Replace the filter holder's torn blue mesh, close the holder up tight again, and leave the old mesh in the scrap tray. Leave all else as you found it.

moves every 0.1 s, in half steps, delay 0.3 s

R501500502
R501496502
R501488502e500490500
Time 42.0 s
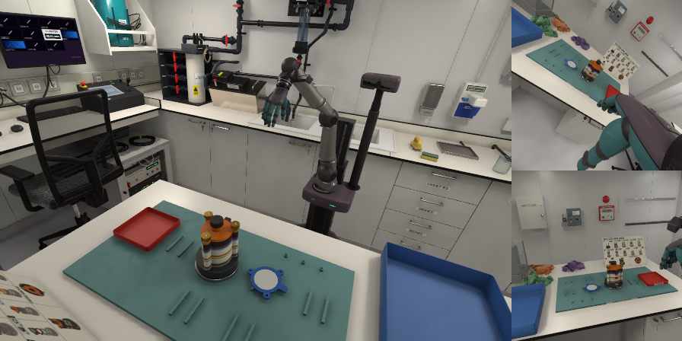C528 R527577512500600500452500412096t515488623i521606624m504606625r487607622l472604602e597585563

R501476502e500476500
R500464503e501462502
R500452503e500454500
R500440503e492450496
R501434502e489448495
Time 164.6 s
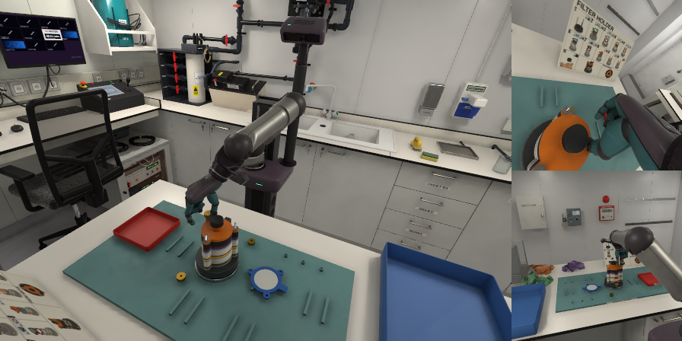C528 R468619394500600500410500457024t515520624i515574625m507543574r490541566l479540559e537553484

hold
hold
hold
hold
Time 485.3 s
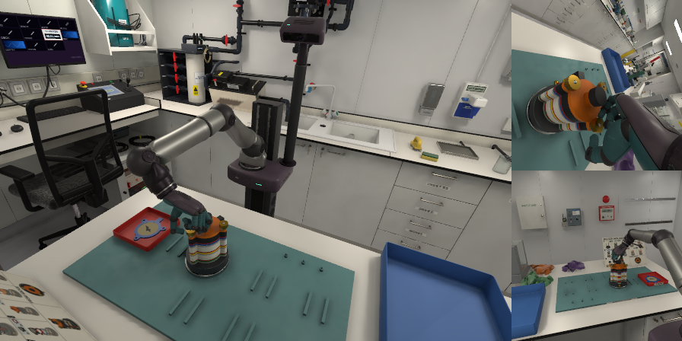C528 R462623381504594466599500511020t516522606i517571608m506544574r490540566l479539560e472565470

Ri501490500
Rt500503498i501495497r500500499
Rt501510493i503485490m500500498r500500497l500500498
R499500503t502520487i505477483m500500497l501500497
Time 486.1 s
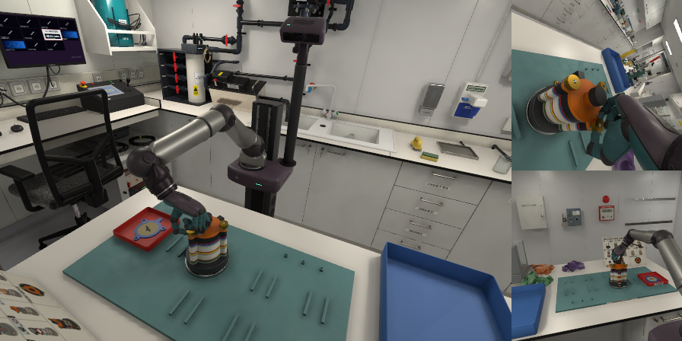C528 R462624381504594466599500511009t517529606i518563607m506543572r490540564l479539558e472565470

R500496504498550501500m500500497r500500497l500500498
R500496504500550500500
R500496504500550500500m500500497r500501497l500501498
R500496504500550500500
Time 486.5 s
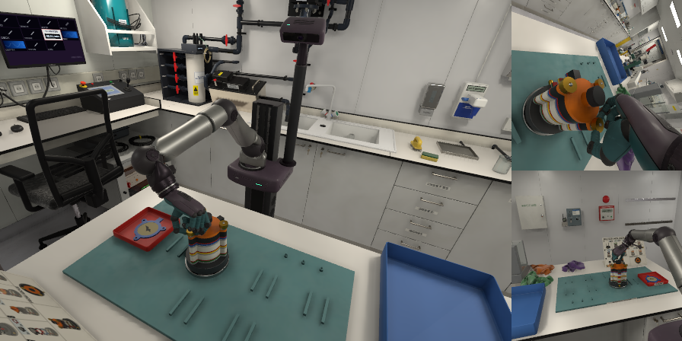C528 R462624381498594466600500495008t517530606i518563608m506543568r490540561l479540555e475560474

R500496504500552500500m500500497l500501498
R500496504500552500500t504524486m500501498r499501499
R501496504498552501500
R501496504498550501500
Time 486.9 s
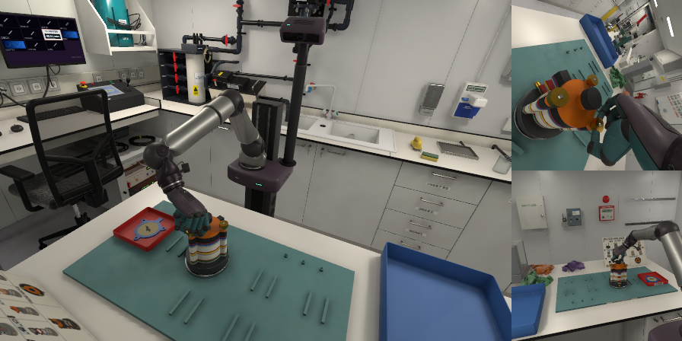C528 R461624381489594468594500467008t517530606i518563608m506544565r491541558l479540553e480553479

R501496504498550501500i506474483m500501499r500501499l500501499
R501496504500550500500
R501496504500542500500
hold
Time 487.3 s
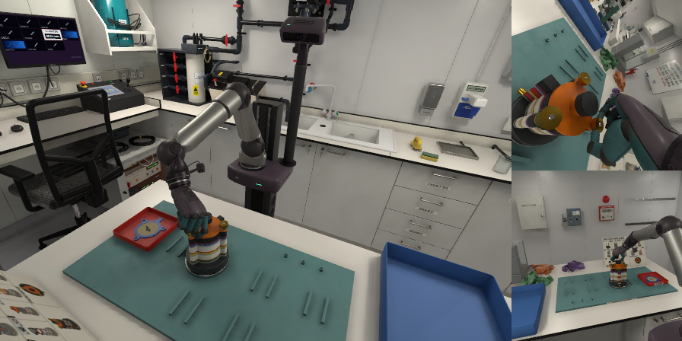C528 R461624381480594473581500441009t517530606i518563608m506544563r490542557l479541551e486547483

hold
Rt503523487i506475484r500501500
R501496504501502502500
hold
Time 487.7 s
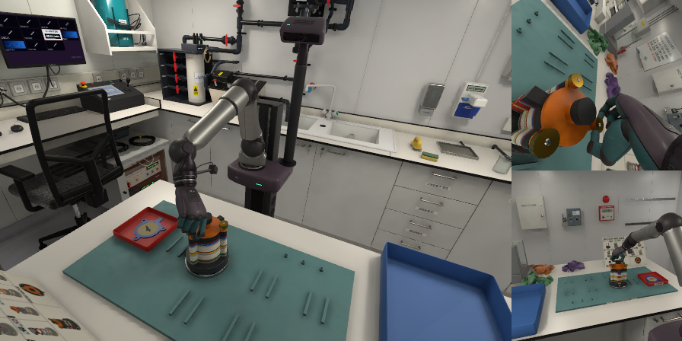C528 R460624382474594478565500424009t518530606i518563608m506545562r490542556l478542551e491545486

hold
Rt503522487
R501496504500502500500
R501496504500516500500i505476484
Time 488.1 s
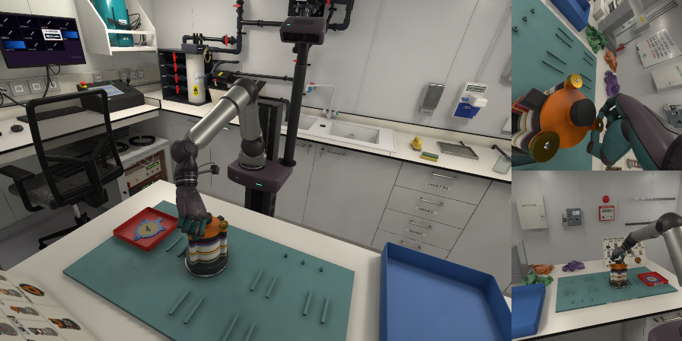C528 R460624382473594479563500422009t518530606i518563608m506545562r490543556l478542551e492544486

R503496503500530500500
R503496503500542500500e548494503
R503496503498548501500
R503498503498550501500
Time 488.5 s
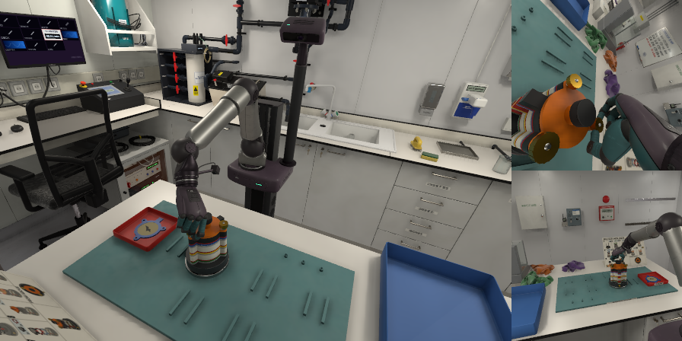C528 R460624382473594480561500421009t518530606i518563608m506545562r490543556l478542551e492544486

R503496503500552500500
R503496503500550500500
R503498503500548500500
R503498503501534502500
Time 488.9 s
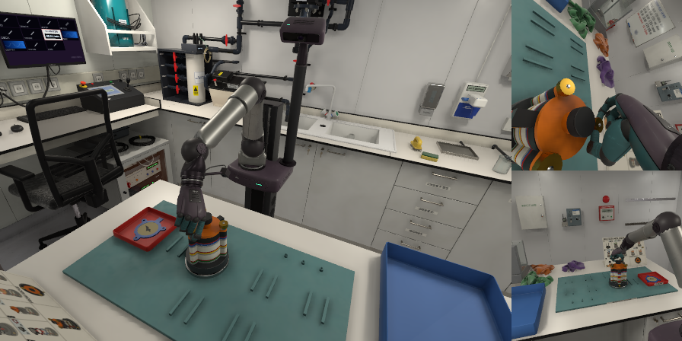C528 R460624382469594486540500408009t518530606i518563608m506545562r490543556l478542551e500543487

R503498503501520502500
hold
hold
hold
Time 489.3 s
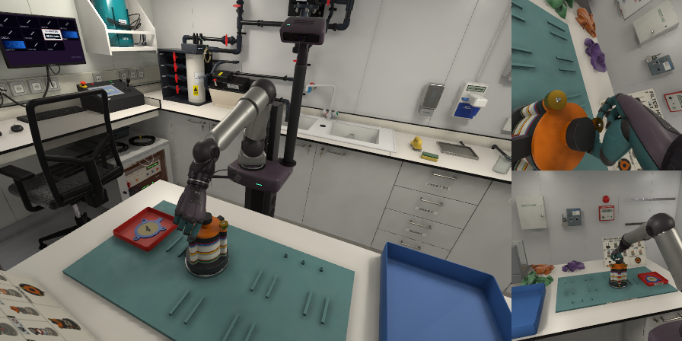C528 R460624383467594495515500401009t518530606i518563608m506545562r490543556l478542551e509544486

hold
Rt501512495i502486494
Rt501500500i500499500
Rt500498500i500502500
Rt500496500i500504499
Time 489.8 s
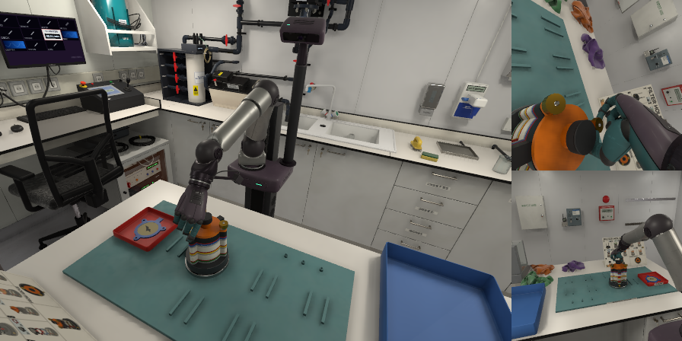C528 R460624383466594496511500401009t518530606i518563608m506545562r490543556l478542551e511545485

Rt499492499i499508499m500499503r500499502l500499501
R501498502t499492499i498507499m500499506r500500504l501498505
Rt500496499i499504499m500500507r500499505l500499504
Rm500500506r500497505l501498504
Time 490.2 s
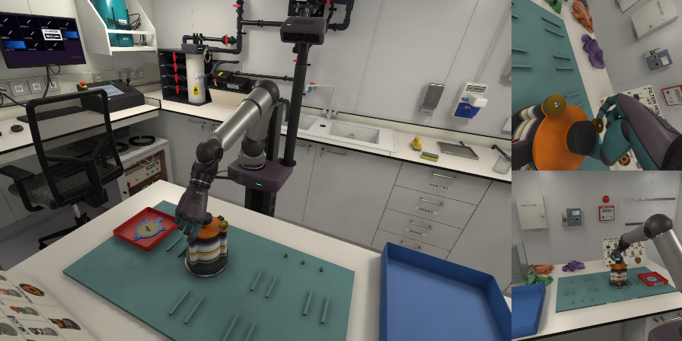C528 R460624383466594497511500401014t517527607i518567608m506545562r490543556l478542551e511545485

Rt500502500i500499500m500500505r500497504l500499504
Rm500499504r500498503l500499504
Rm500499503r500500502
Rr500500502
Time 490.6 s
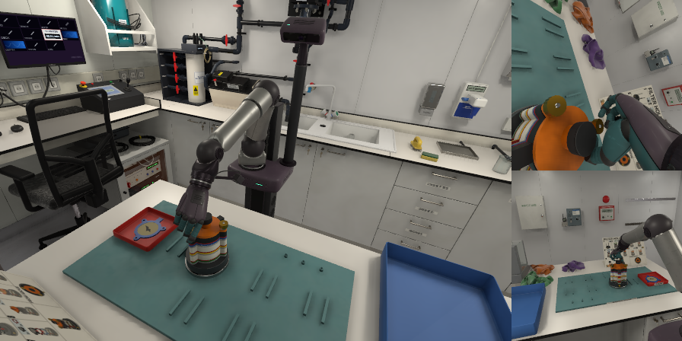C528 R460623383466594497511501401022t517521606i517572607m506544570r490541562l479539556e511545485

Rl501500501
hold
R499500503500490500500
R500500504500472500500
R500498504500446500500
R500496504499422498500e405492510
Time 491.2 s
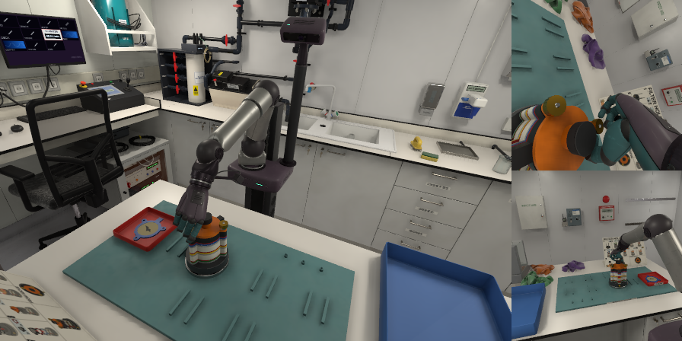C528 R460623383466594497511501401020t516523606i517572608m506543574r490540565l479539559e511545485

R500496504499404498500
R501496502497396499500
R501496502497392497500
R498496501497392497500
